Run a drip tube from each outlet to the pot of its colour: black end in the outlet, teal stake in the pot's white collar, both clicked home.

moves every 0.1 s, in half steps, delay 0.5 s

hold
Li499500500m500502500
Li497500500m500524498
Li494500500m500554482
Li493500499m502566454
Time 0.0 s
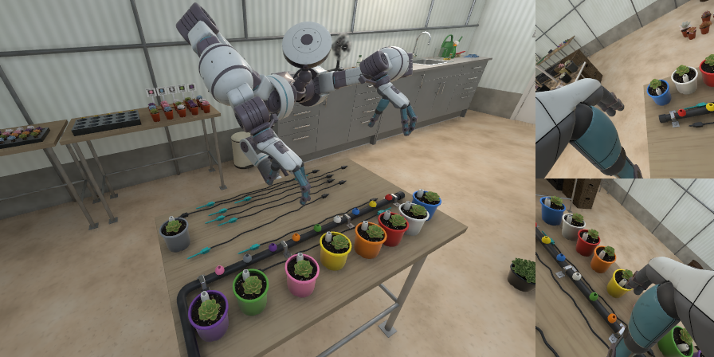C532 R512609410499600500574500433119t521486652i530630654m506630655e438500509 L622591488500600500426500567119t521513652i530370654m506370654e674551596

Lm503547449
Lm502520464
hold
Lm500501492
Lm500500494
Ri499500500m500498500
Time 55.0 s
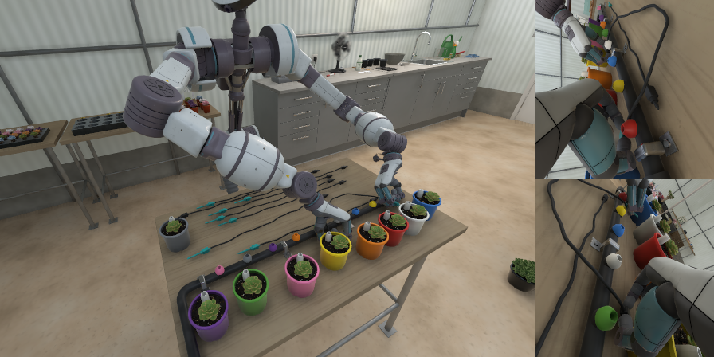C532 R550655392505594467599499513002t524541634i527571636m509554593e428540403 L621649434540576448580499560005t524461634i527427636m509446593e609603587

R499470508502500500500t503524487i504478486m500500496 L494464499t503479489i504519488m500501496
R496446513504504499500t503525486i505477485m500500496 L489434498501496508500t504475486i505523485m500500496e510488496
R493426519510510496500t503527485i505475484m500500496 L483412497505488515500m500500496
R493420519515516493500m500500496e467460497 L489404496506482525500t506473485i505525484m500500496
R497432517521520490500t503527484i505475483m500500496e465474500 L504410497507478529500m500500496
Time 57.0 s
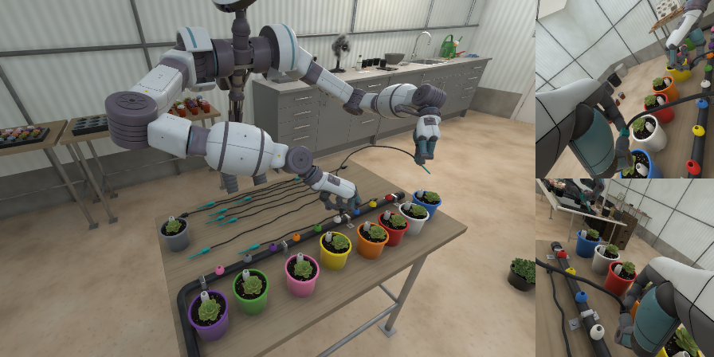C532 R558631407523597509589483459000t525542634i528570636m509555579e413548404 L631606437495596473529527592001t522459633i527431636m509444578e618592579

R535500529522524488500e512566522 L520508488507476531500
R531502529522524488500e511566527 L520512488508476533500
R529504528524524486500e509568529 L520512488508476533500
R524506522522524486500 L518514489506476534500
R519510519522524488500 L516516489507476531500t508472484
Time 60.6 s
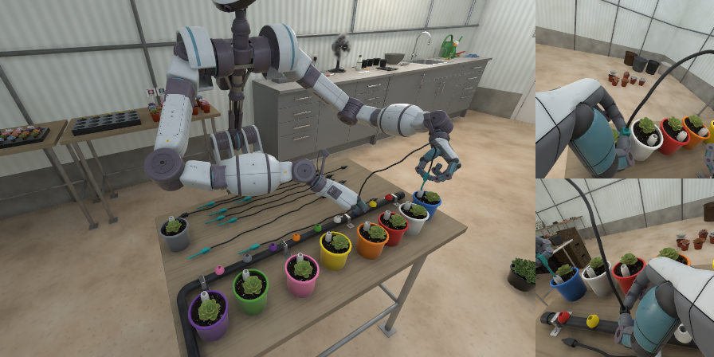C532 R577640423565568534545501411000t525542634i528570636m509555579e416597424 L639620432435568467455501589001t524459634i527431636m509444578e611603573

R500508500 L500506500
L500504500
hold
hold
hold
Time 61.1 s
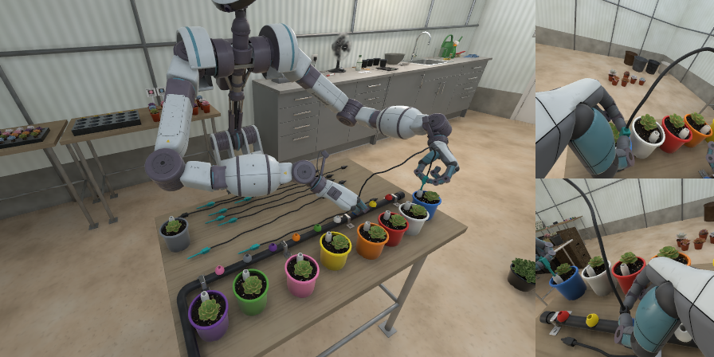C532 R577641423565568534545501411000t525542634i528570636m509555579e416598424 L638622432435568467455501589001t524459634i527431636m509444578e610604573

hold
hold
hold
hold
hold
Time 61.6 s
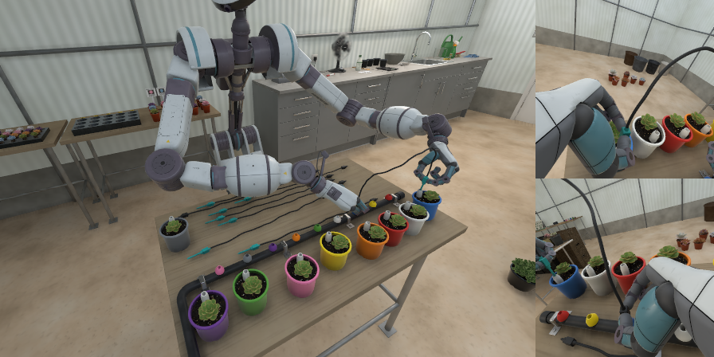C532 R577641423565568534545501411000t525542634i528570636m509555579e416598424 L638623432435568467455501589001t525459634i527431636m509444578e610604573

hold
hold
R500510500 L500510500
R502512502 L502516500
R502516502 L502524500
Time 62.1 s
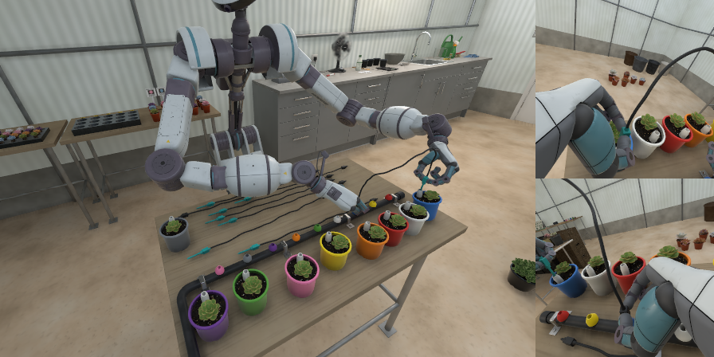C532 R577641423565568534545501411000t525542634i528570636m509555579e416598424 L638623432435568467455501589001t525459634i527431636m509444578e610604573

R502516502 L500528500502500502500i505523484
R502518502 L498530500
R502522502 L498528500t503474485i506524483
R502524502 L498530498
R502528502 L498538498
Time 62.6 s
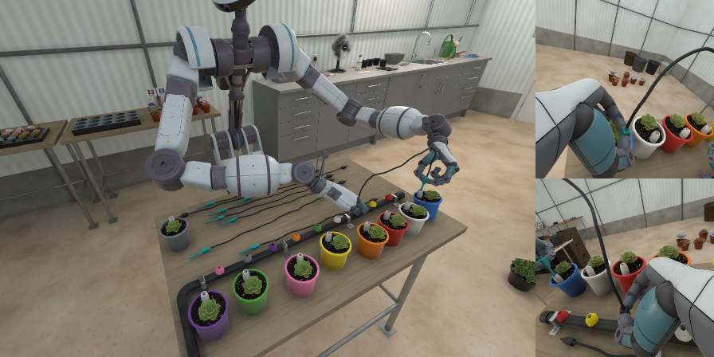C532 R577642423565568534545501411000t525542634i528570636m509555579e416598424 L639623432435568466455502589001t525459634i528431635m509444578e610604573

R504532501 L497544496t500474485i506525482
R504532501 L497544496
L499520496t499477487i505524484
R502522502 L502508498t501478488i504519488
R502516502 L502502498
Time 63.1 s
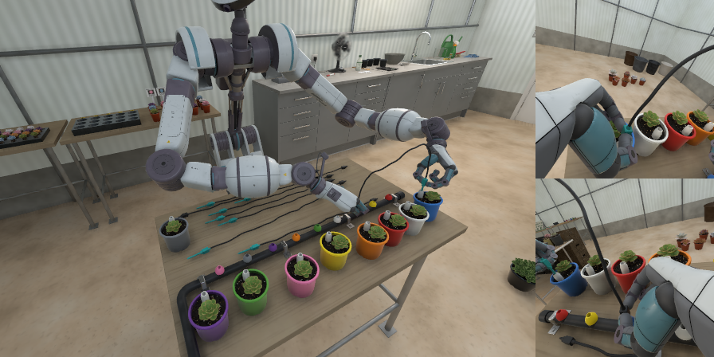C532 R577642423565568533545501411000t525542633i528571635m509555579e416599425 L639626432435568466455502589000t528458633i527430636m509444578e609605572

R502512502e502500500 L504496497t501477487i504521487
R502510502e502500500 Lt502477486i505521486
Re502500502 Lt502475485i505521485
Lt502475484
R502500500500500500500
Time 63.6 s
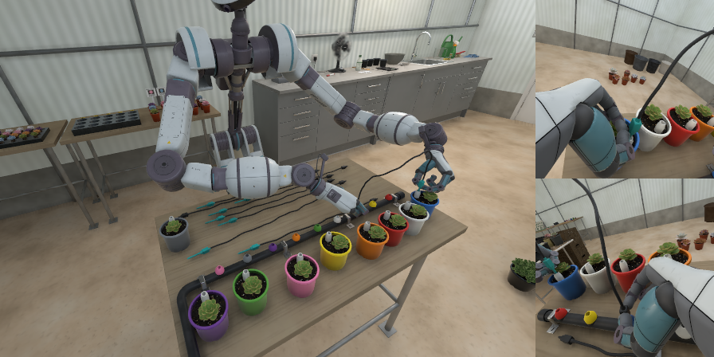C532 R578644423565568533545500411000t526542633i528570635m509555579e416600425 L638632432435568466455501589000t527452631i529437632m509444578e607607572

Lt502476483i505520484
R502502500 Lt502477483
L500502500t502478484i505519485
Li505518485
Lt502481486i505515487m500499498
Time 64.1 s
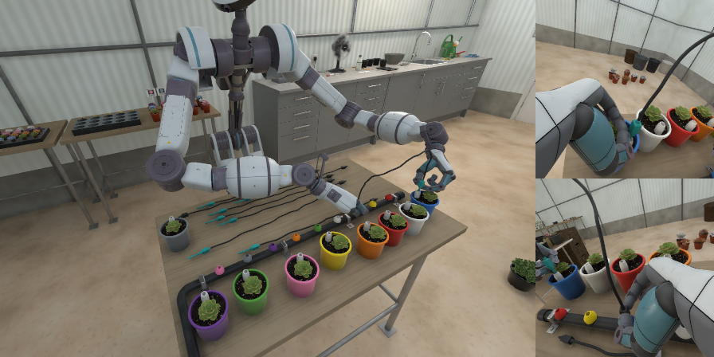C532 R578643423565568533545501411000t526542633i528570635m509555579e416599425 L638631432435568467455501589000t527451633i528437634m509444578e608606572

Lt501486488i504512490m500499497
L500502500t500489490i503509492m500500498
L500496500t499498495i502500497m500502504
L500488500t497511501i499485503m500502512
L500480500t497519503i498478505m500501510
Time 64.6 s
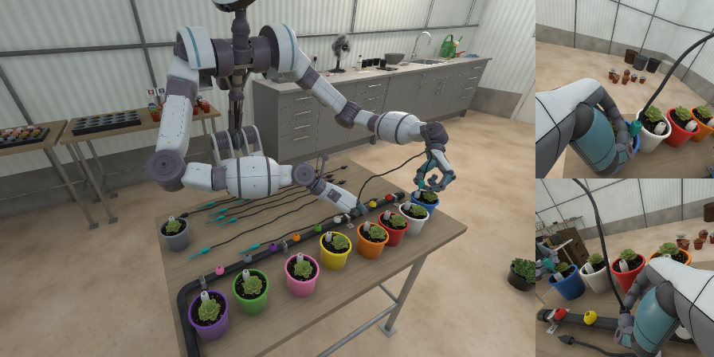C532 R578643423565568533545501411000t525542634i528570635m509555579e416599425 L638631432435568467455501589000t527451632i528437633m509444578e608606572

L500474500t498516504i497482504m500500508
L498468500t499507502i498492502m500500507
L496468499t500500501i499500500
L489472496t500498500i500502500
L487478494i500502500
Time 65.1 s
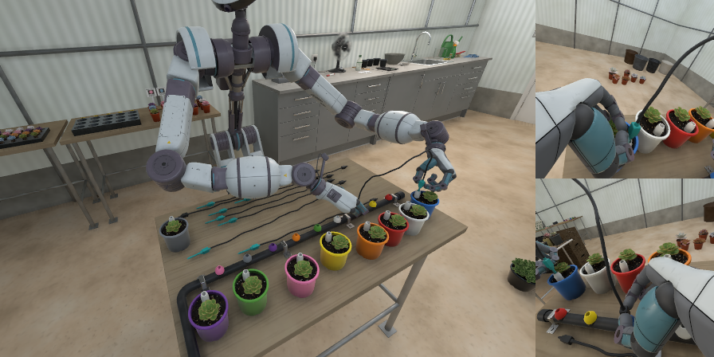C532 R578643423565568533545501411000t525542634i528570635m509555579e416599425 L638629432435568467455501589000t525456630i529428633m509446584e608606572

L485486494t500498500i500502500
L489492496
L493498497
Lt500499500i500501500
L500502500t500499500
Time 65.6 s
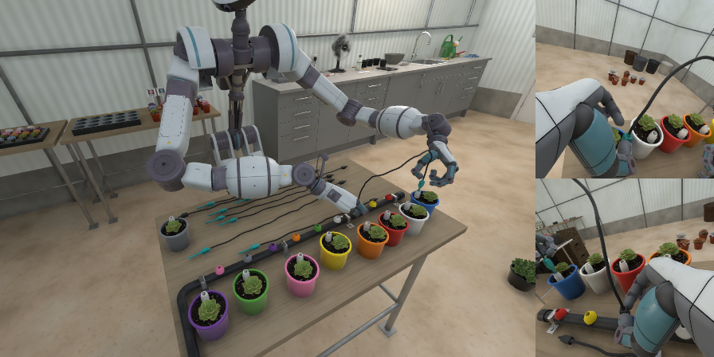C532 R578643423565568533545501411000t525542634i528570635m509555579e416599425 L637621431435568467455501589015t524467633i526417636m509446593e610604573

Li500501500
Lt500499500i500501500
hold
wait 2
L500504500
hold
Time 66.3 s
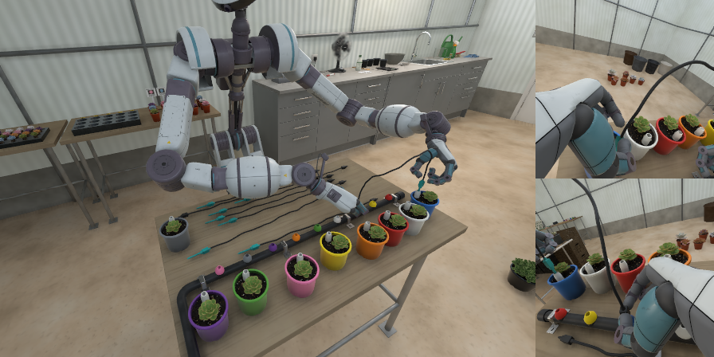C532 R578643423565568533545501411000t525542634i528570635m509555579e416599425 L635620430435568467455501589011t524464633i526420636m509446593e610604573

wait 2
L502500498t500499500i500503500
Lt500496500i500505500
Li500505500
L502502500i501506500
L502504500t500497500i501506500
Li501506500
L500506500t500497500i500506500
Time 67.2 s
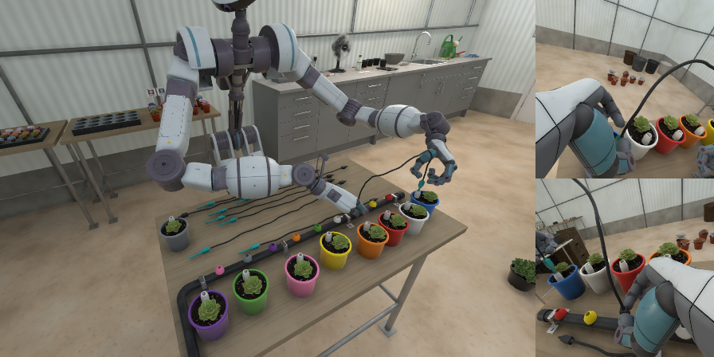C532 R578643423565568533545501411000t525542634i528570635m509555579e416599425 L635620430435568467455501589010t524464633i526420636m509446593e610604573

L500508500t500496500i500505500
L500514500t500496500
L500522498t500496500i501504499
L498528498t499496500i500501499
L498534498t499496498i501505497
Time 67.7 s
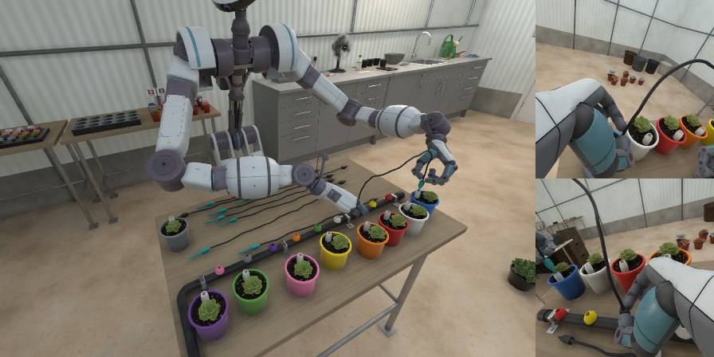C532 R578643423565568533545501411000t525542634i528570635m509555579e416599425 L635620430435568467455501589001t524459633i527430636m509446593e610604573

L498532498t500486493i503515491m500500497
L500532498t502477487i505523484m500501496
L500528498t502474484i506526481m500500496
L500526498m500500496
Lt502475485m500500496
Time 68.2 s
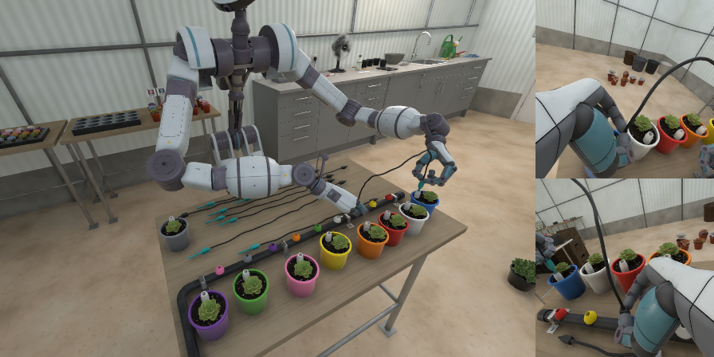C532 R578643423565568533545501411000t525542634i528570636m509555579e416599425 L635622430435568467455501589000t526455633i528433636m509446593e609604573

Lt502475486i505524483m500500496
L502512500m500500496
L502500500m500500496
L502498500m500500496
Lt502474485i505524482m500499497
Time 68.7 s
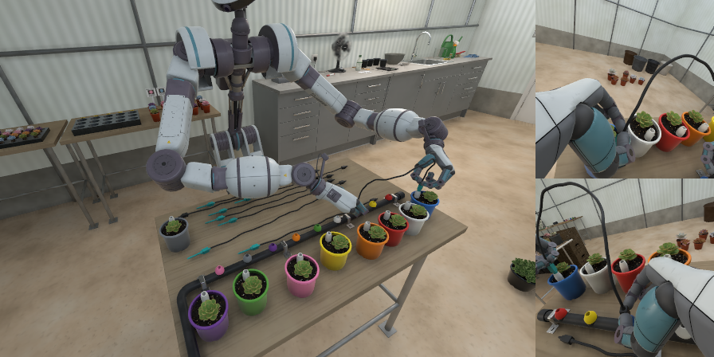C532 R577643423565568533545501411000t525542634i528571636m509555579e416599425 L634625430435568467455501589000t527455632i528435635m509446588e608606572

Lm500499498
Li505525481m500498498
hold
R502502500t501514493i502486492 Lt502477487i505522484m500500501
Rt500501500i500499500 L502500500t500490494i502508493m500501506
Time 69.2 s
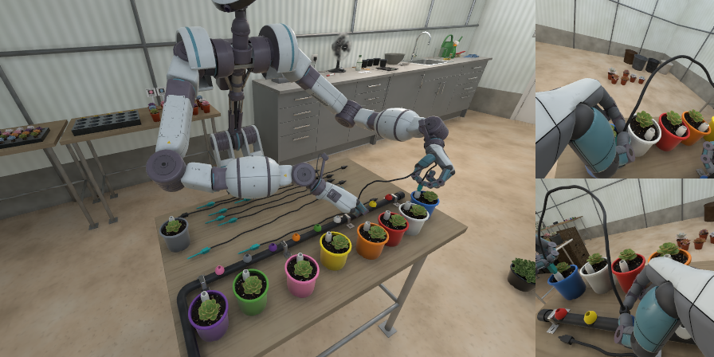C532 R578643423565568533545501411000t525542634i528570636m509555579e416599425 L635625430435568467455500589000t526454632i528435635m509446581e609605573

R500500500t500499500i501500500 Lt498505501i499490499m500502512
Ri500501500 Lt498511502i498484500m500500509
Rt500499500i500501500 Lt497514503i496483501m500500507
Ri500501500 Li498491501m500500504
Rt501495499i500505499m500500501 Lt499503499i499498500
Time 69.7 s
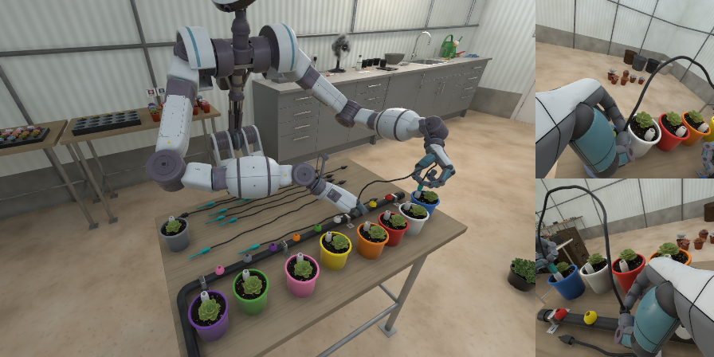C532 R578643423565568533545501411000t525542634i527570636m509555579e416599425 L635625430435568467455500589000t526454632i528435635m509444579e609605573

Rt500492499i499511499m500499506 Lt500499499
Ri498509499m500500507 Li500501500
Rt499499500i499504500m500500508 Li500501500
Rm500500507
Rm500500506
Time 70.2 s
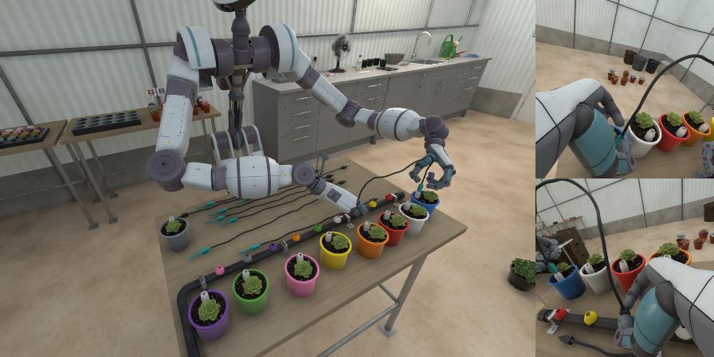C532 R578643423565568533545501411003t525540634i527572636m509555579e416599425 L635624430435568467455501589014t524466634i526417635m509446592e609605573

hold
R500498498t500501500i500499500m500500502 L502498500i500501500
R486482490496496503500 L513482506499506494500t500499499i500502499
R469462483490492504500t501506498i501494498m500500498 L527464514496512487500t501494498i501506498m500500498
R458454479481484507500t500501500i500499500m500501500 L529458517492518479500t500501500i500501500m499500500
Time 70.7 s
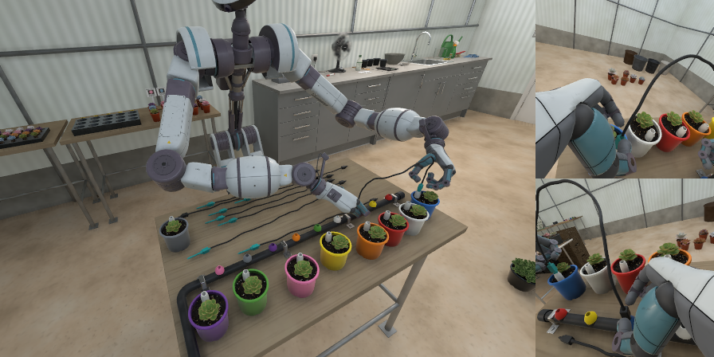C532 R578643423565568533545501411013t525534633i526581635m509554589e416599425 L635624430435568467455501589013t524465634i526419635m509446593e609605573

R456464481475480508500t500504499i501496499m500500499 L521466517492522475500t500500501i500499501m500500501
R450470478471476511500t499498501i499503501m500500501e462422458 L515472516491524471500
R441476475471474511500e455418461 L511472518491526469500
R430476469471474511500m500500501e446414467 L508470523491526471500
R424480472471476511500e441418475 L507466529491526471500
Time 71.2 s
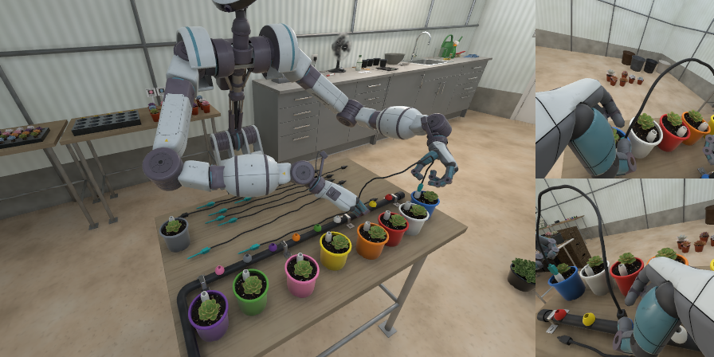C532 R575639421563570533547499412010t525536633i526579635m509554592e413595423 L638621431437570468459504591009t524463633i526421634m509446592e610603572

R420482471471476511500 L503468532491524471500
R420488471473476511500 L497470531491526471500
R420492469474476513500 L491476528491526471500
R420494469472474513500 L482482523493526471500
R420494469471474511500e448420495 L466490518493526471500
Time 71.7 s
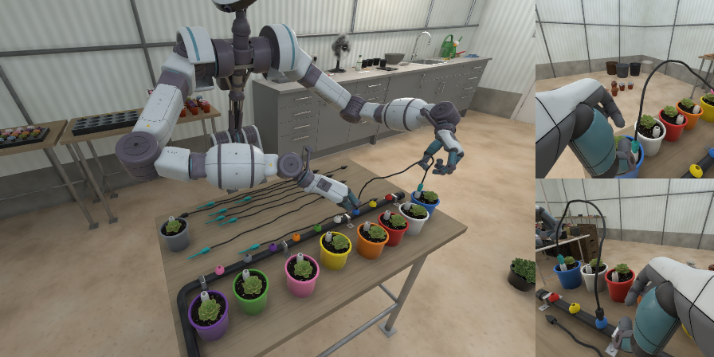C532 R561632416551582526564484425010t524536633i526580635m509554592e402577414 L642614436449582474481519596010t524463634i526420635m509446593e614599573

R420496469471476511500 L456494516491526471500
R420498469471476511500 L447500513491526471500
R420500469472476513500 L441504510491524471500
R420500469472476513500 L432512505491526473500
R422502471474476513500e461430509 L427518500491526473500
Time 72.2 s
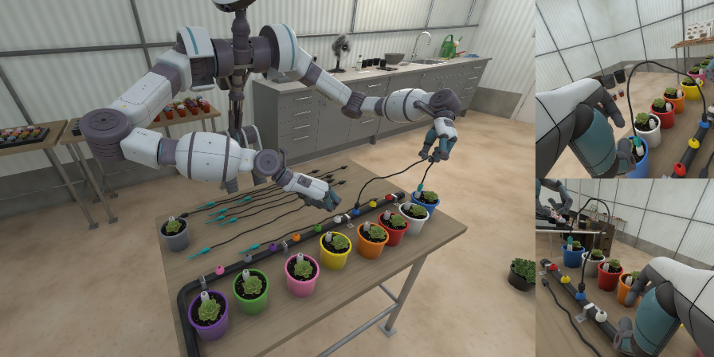C532 R540630408538592513580474445011t524536633i526580635m509554593e387559411 L642607444467591476509528595010t524463634i526420635m509446593e616595578

R424504470473476511500e467428508 L426524494491526473500
R426504470471476511500e471432509 L428530492491526471500
R431508473472476513500e473442511 L427540488491526471500
R436506472472476513500 L428542482491526471500
R443510473472476513500 L427552478491524471500
